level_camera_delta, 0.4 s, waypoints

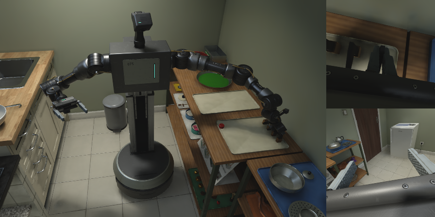R -421 734 876, 69 7 -72, -70 -14 -70, 110. L 762 969 1026, 64 76 10, 15 0 -99, 8. Base. Camera 1061, 2 62 79, 100 -2 0

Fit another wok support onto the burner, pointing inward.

R499500501500500500500 L470425509499520499492 B500500500
